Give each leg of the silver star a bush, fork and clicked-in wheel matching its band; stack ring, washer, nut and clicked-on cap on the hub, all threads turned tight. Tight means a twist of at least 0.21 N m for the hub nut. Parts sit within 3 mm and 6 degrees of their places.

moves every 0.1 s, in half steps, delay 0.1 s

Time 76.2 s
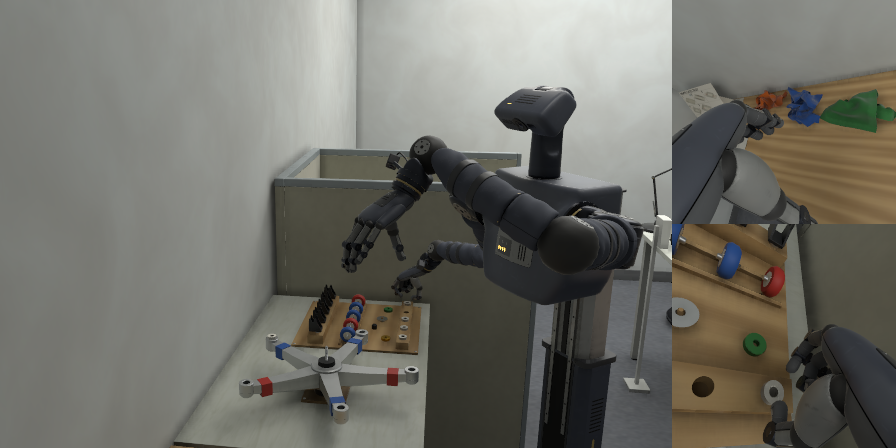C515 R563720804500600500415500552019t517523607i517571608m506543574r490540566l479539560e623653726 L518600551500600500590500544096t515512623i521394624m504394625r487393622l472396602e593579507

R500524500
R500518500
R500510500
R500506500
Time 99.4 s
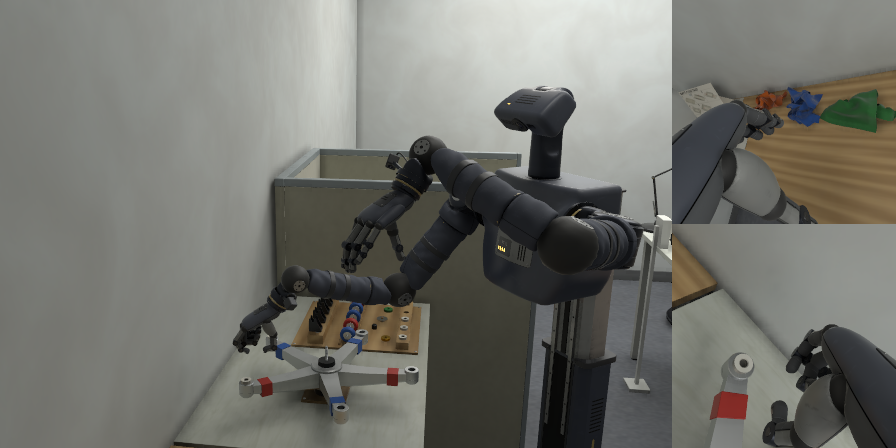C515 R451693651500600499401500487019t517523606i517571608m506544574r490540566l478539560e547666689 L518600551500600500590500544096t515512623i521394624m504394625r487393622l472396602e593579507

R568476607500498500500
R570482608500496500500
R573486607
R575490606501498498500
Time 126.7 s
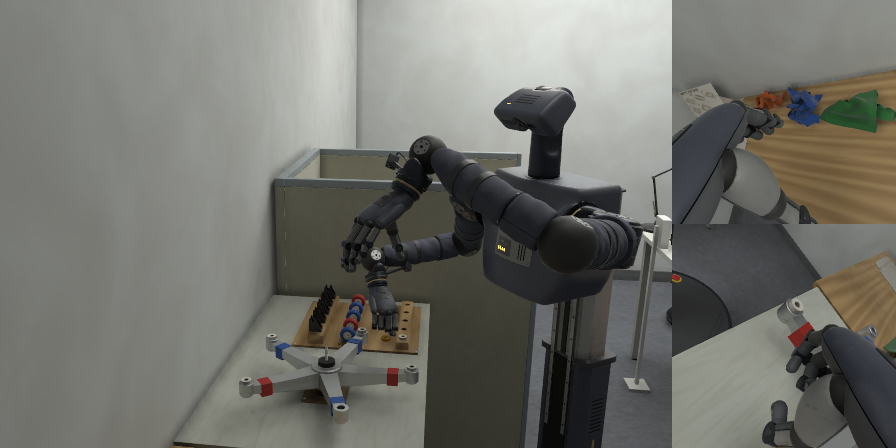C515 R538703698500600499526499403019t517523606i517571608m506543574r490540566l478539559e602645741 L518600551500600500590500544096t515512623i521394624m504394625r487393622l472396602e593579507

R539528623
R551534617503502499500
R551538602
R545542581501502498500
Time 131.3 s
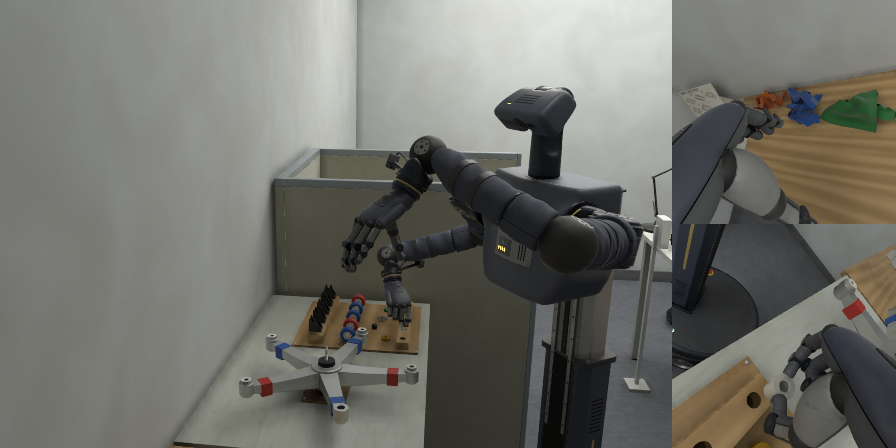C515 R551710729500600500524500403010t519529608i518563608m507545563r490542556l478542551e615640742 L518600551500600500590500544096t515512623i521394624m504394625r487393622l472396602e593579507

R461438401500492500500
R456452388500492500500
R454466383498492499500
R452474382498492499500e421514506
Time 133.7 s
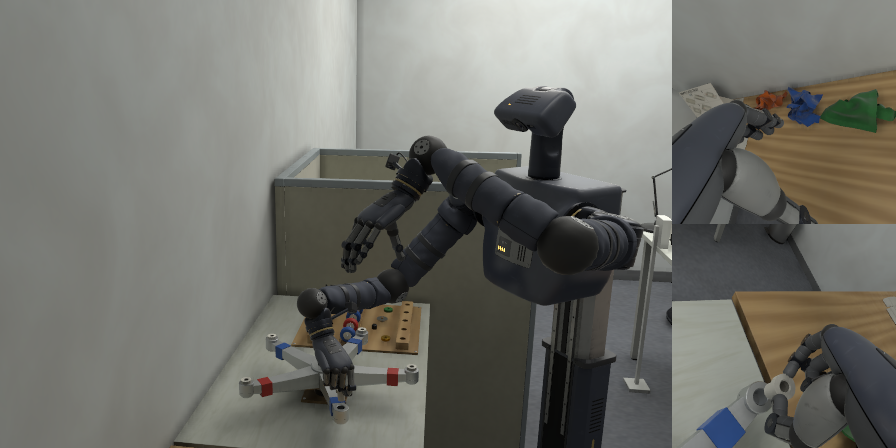C515 R502700603500600500553500415010t518529608i518563608m507545563r490543556l478542551e538661679 L518600551500600500590500544096t515512623i521394624m504394625r487393622l472396602e593580507

R498506504502496501500
R498514505504490500500
R498518504
R500520500
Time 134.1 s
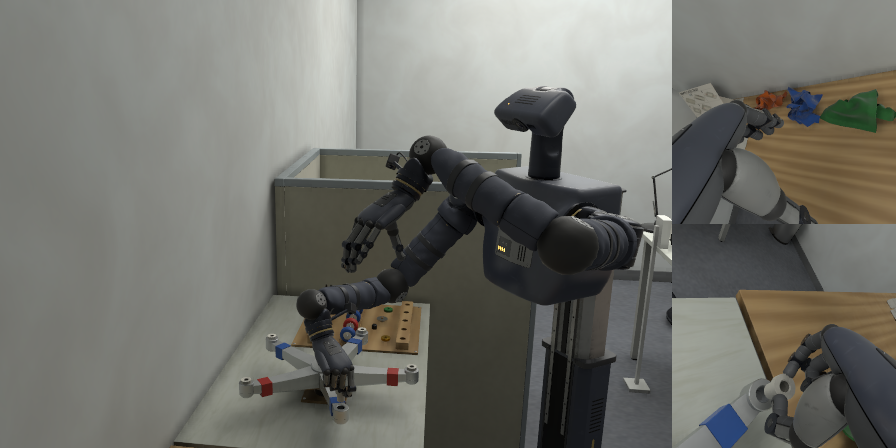C515 R502701604500600502555502417010t518529608i518563608m507545563r490543556l478542551e538661679 L518600551500600500590500544096t515512623i521394624m504394625r487393622l472396602e593580507

R502522501
R502522501
R500522500
R500522500
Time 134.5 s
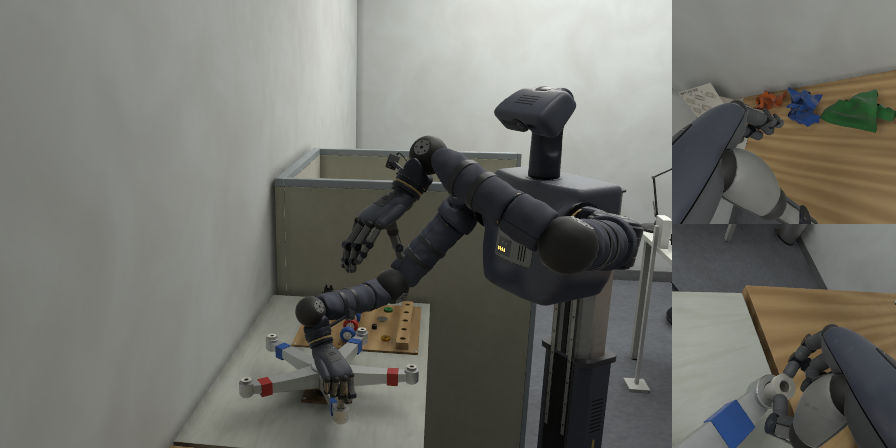C515 R502706604500600502556502417010t518529608i518563608m507545563r490543556l478542551e538661678 L518600551500600500590500544096t515512623i521394624m504394625r487393622l472396602e593580507

R500514500
hold
hold
R500508500
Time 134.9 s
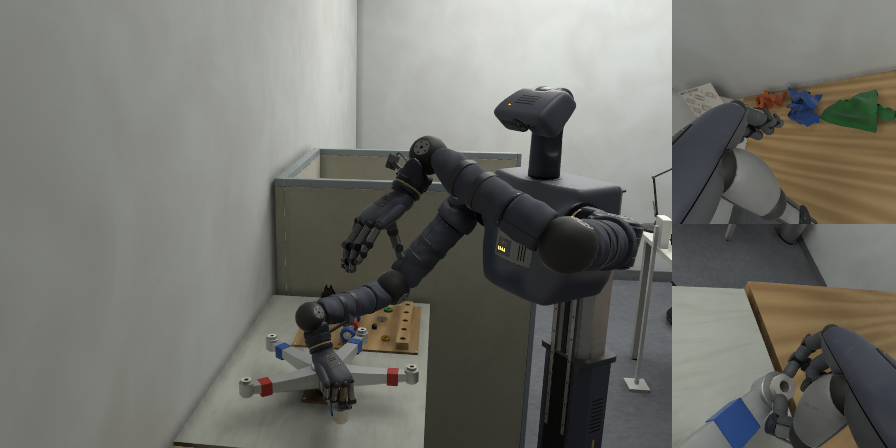C515 R502709604500600502556502417010t518529608i518563608m507545563r490543556l478542551e539662678 L518600551500600500590500544096t515512623i521394624m504394625r487393622l472396602e593580507

R500514500
hold
R500504500
hold
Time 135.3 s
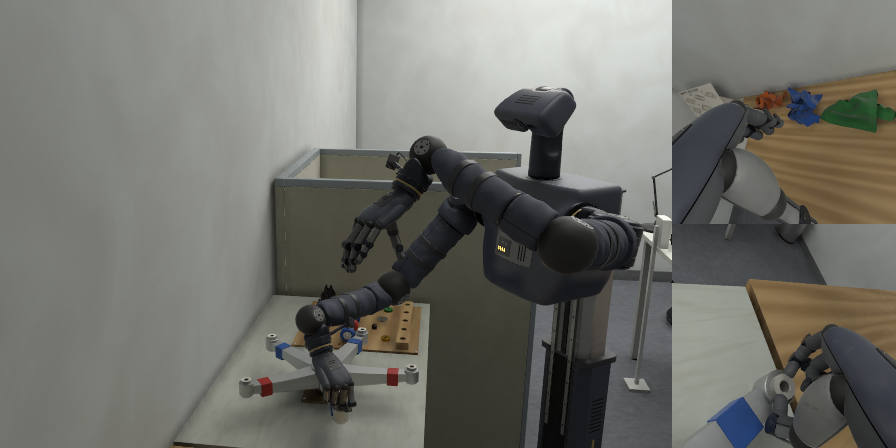C515 R502711604500600502556502417010t518529608i518563608m507545563r490543556l478542551e539662678 L518600551500600500590500544096t515512623i521394624m504394625r487393622l472396602e593580507

hold
Rt500515492i503485492
Rt501500500i500499500
Rt500498500i500501500
Rt500497500i500503500
Rt499496500i499504500
Rt499493501i499508500m500499503r500499502l500499501
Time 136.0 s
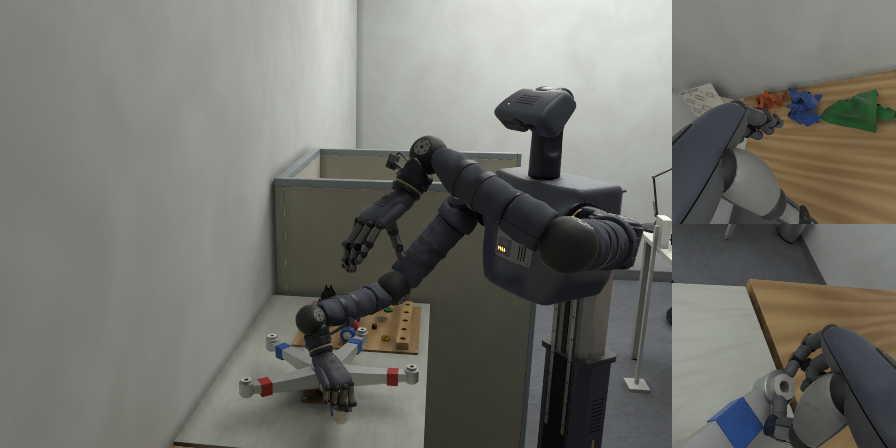C515 R502711604500600502556502417013t518527608i518565608m507545563r490543556l478542551e539662678 L518600551500600500590500544096t515512623i521394624m504394625r487393622l472396602e593580507

Ri499508500m500498507r500498506l500500503
Rt499497499i499507500m500498507r500498506l500499503
Rt500501498i500501500m500500506r500497504l501498506
Ri500498500m500500504r500500504
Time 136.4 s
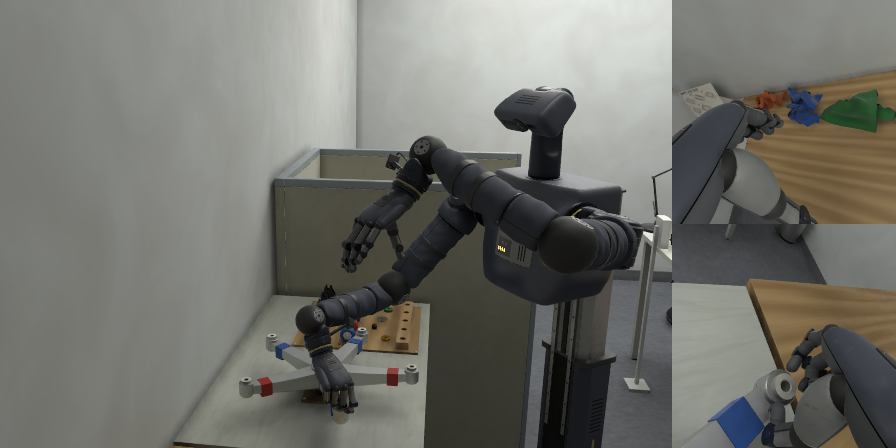C515 R502711604500600502556502417022t517521608i516573608m507543569r490541561l478541554e539662678 L518600551500600500590500544096t515512623i521394624m504394625r487393622l472396602e593580507

R500496500497500501500m500500503l500500503
R500492500496500500500r500501503l500500502
R499486502m500500501
R500476500498500499500
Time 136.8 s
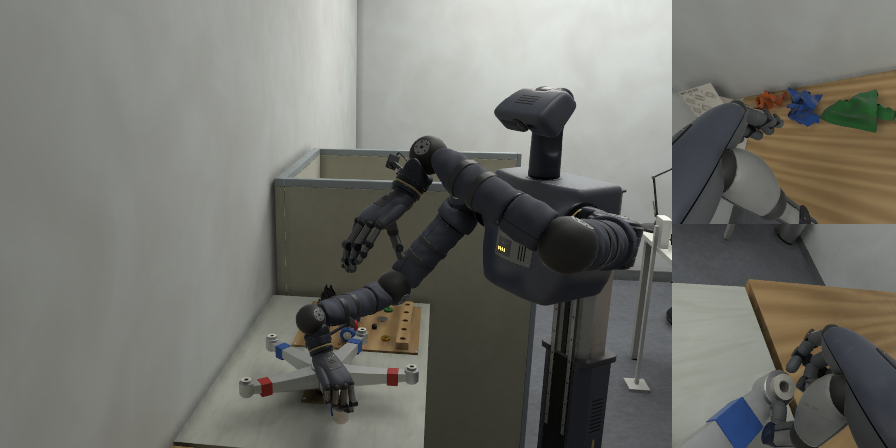C515 R502710604500600501556501417020t517522606i517571608m507543573r490540565l478540558e539662678 L518600551500600500590500544096t515512623i521394624m504394625r487393622l472396602e593580507

R500470500
R500466500
R500470500
R500476500
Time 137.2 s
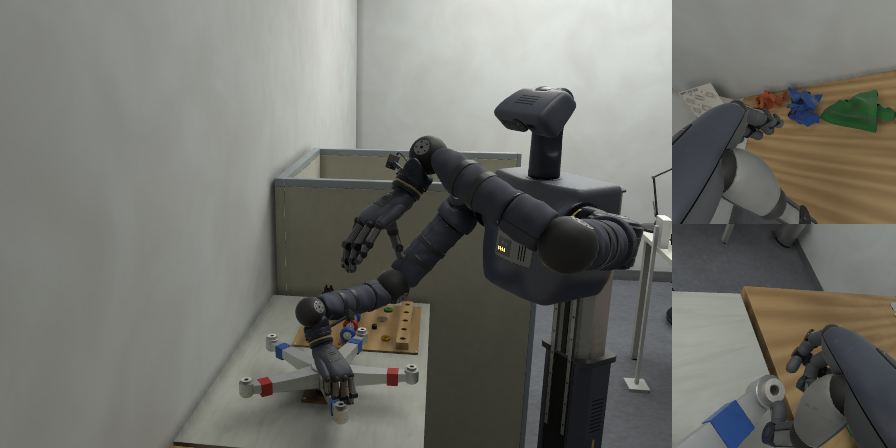C515 R502703604500600500556500417020t517523606i517571608m507543574r490540566l478539559e538661679 L518600551500600500590500544096t515512623i521394624m504394625r487393622l472396602e593580507

R502488501
hold
R500500500
hold
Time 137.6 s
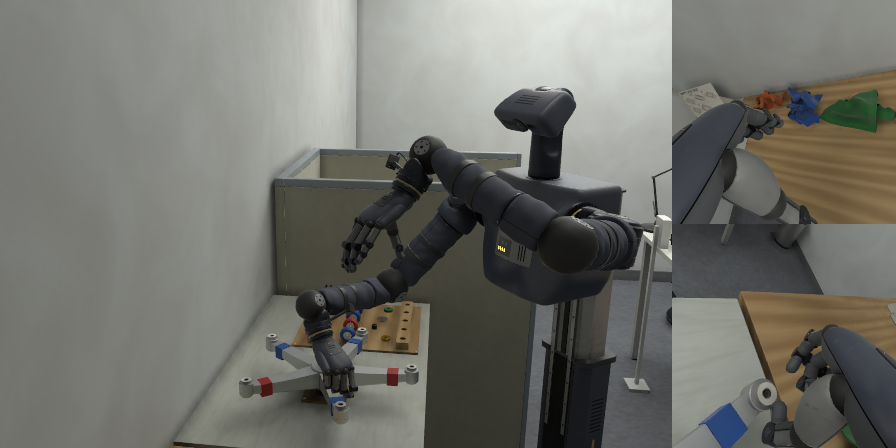C515 R502701604500600500556500417020t517522606i517571608m507543574r490540566l478539559e538661679 L518600551500600500590500544096t515512623i521394624m504394625r487393622l472396602e593580507

R500500500
Rt500500501i500501502m500500501
Rt500495508i500508510m499501512
Rt502483516i501521516m498512533
Rt500472515i505529513m499542546
Rt499472508i506521506m501555536
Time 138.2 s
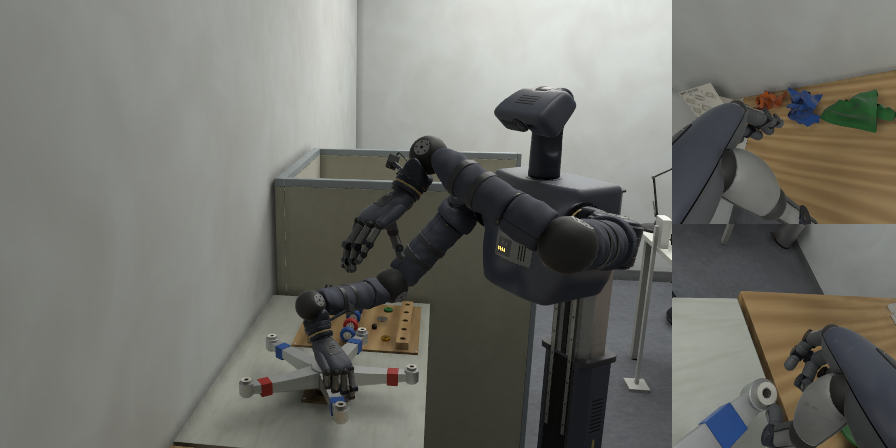C515 R502701604500600500556500417032t518516616i516582620m506544589r490540566l478539559e538661679 L518600551500600500590500544096t515512623i521394624m504394625r487393622l472396602e593580507

Rt498483501i506508500m502545516
Rt498492499i503504499m501527502
Rm500511500
Rt499499500
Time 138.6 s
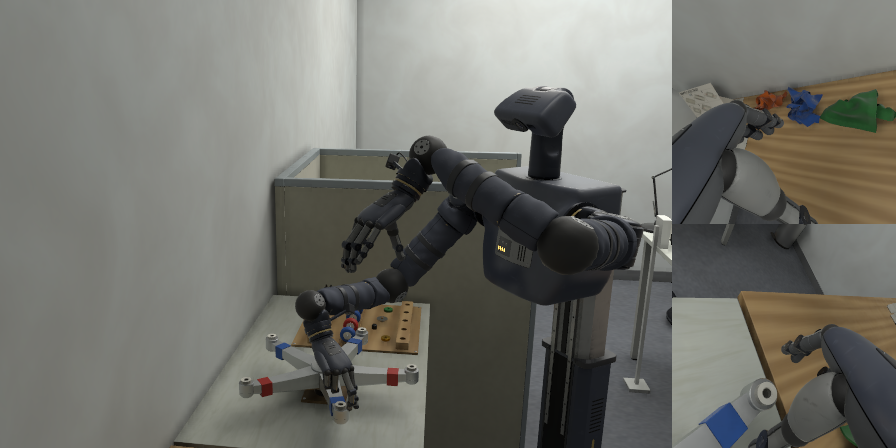C515 R502701604500600500556500417096t516488623i523603625m506604625r490540566l478539559e538661679 L518600551500600500590500544096t515512623i521394624m504394625r487393622l472396602e593580507

hold
R497492507t499508501i500490501m500491500
R491482520500502500500t500513501i500488501m500488500
R480476546499508502500t500514501i500487500m500489500
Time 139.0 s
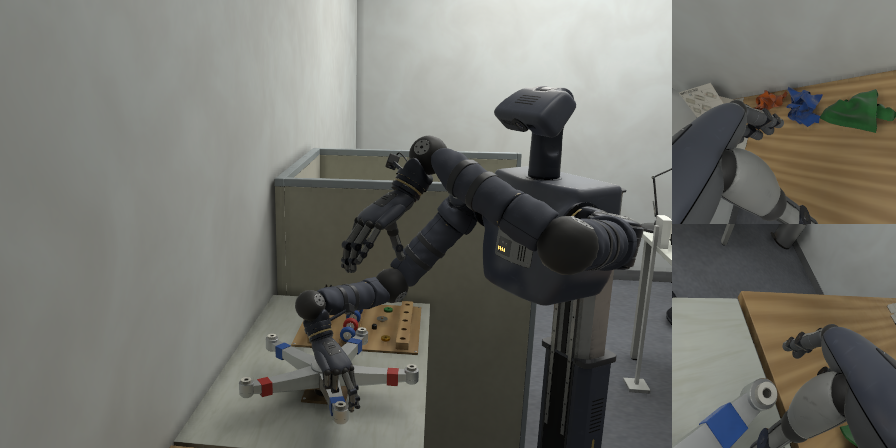C515 R502701604500600500556500417096t515489623i523603625m506604626r490540566l478539559e538660680 L518600551500600500590500544096t515512623i521394624m504394625r487393622l472396602e593580507

R469478574498514504500i500489500m500489500
R458484599498522505500t500506501i500488500m500488500
R453488615495528506500t500501498i500488500m500488500
R453494624496532509500t500502498i500490500m500488500
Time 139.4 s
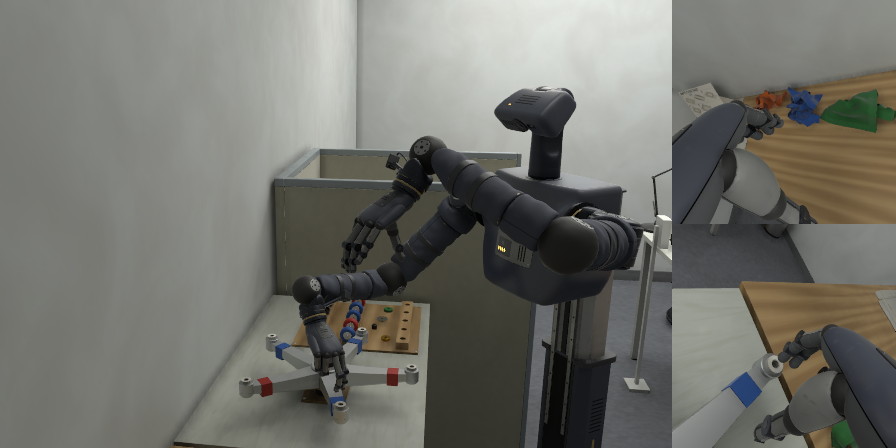C515 R495696618497600499548500412067t515505626i523585626m506588626r490540566l478539559e538659691 L518600551500600500590500544096t515512623i521394624m504394625r487393622l472396602e593580507

R455496625496534509500t500507499i500495500m500495500e540492586
R460500624498536510500t500511500i500498500m500496500e546492579
R463502626500536511500t500501500i500499500
R470504627500536511500t500511499i500493499m500492498r500500499l501500499
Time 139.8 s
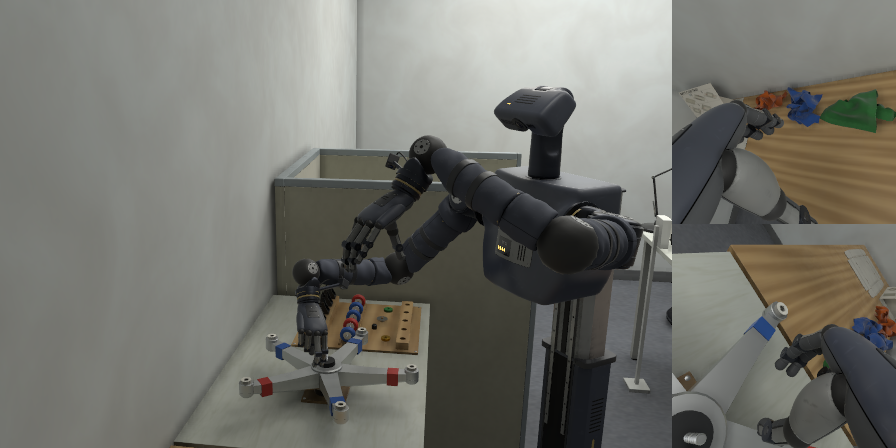C515 R485695645490599497524499403051t515511624i523576625m506578626r490540566l478539559e546657710 L518600551500600500590500544096t515512623i521394624m504394625r487393622l472396602e593579507

R473504628500534511500t500503500i500499500m500499500r500500501l501500500
R480506629500532511500t500505500r500500501
R486508630500530509500
R494510631501526507500e553488543
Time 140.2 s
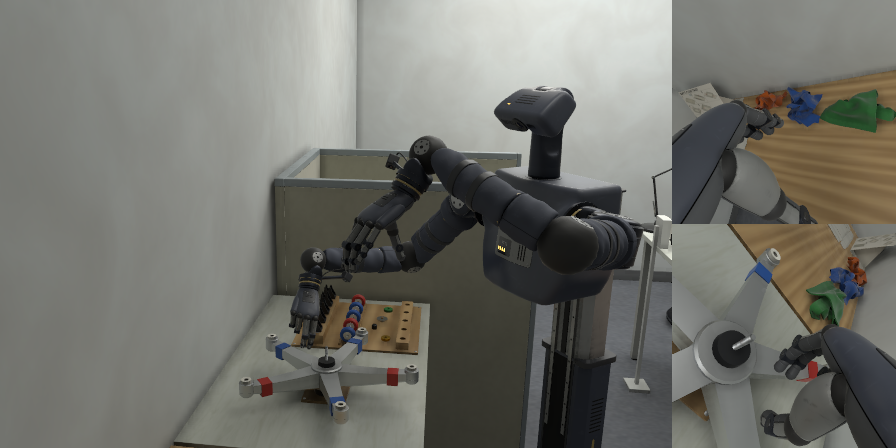C515 R479696672482598500499499400043t515517624i523574625m506575625r490540566l479539559e557654725 L518600551500600500590500544096t515512623i521394624m504394625r487393622l472396602e593580507

R499510631502518505500i500501500
R505510631503510503500
R507510632
R511514632
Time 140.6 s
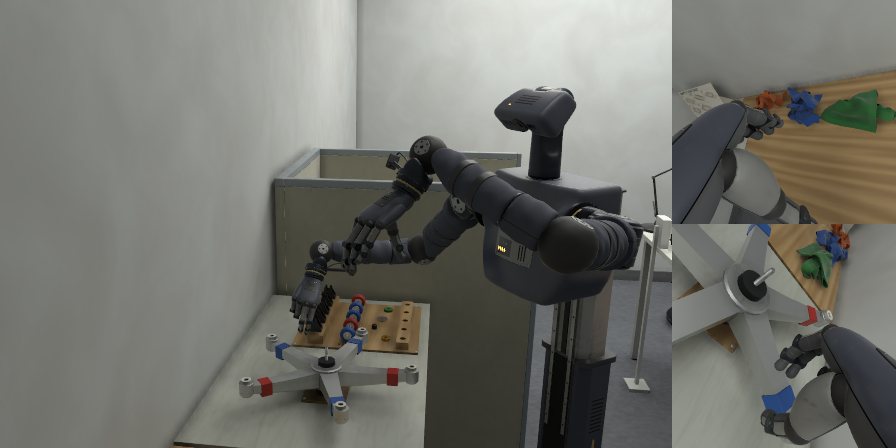C515 R478698700478598503485499401043t515518624i523576625m506576626r490540566l479539559e566650734 L518600551500600500590500544096t515512623i521394624m504394625r487393622l472396602e593580507

R516514630
R518516622
R517516608
R514514585
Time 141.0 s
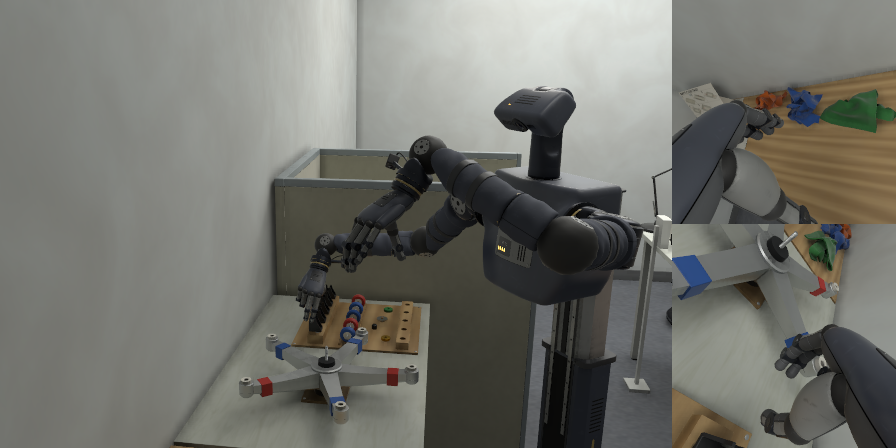C515 R481701728478597503485499401043t515518624i523576625m506576626r490540566l479539559e568646738 L518600551500600500590500544096t515512623i521394624m504394625r487393622l472396602e593580507

R511516560
R506512536
R502506514
hold
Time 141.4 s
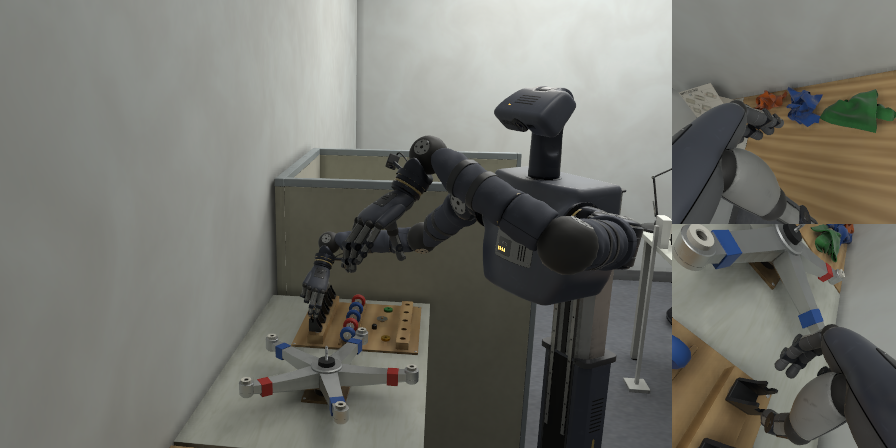C515 R483704742478597503485500401043t515518624i523576625m506576626r490540566l479539559e566644739 L518600551500600500590500544096t515512623i521394624m504394625r487393622l472396602e593580507

R501500498500502500500
hold
hold
R501516498
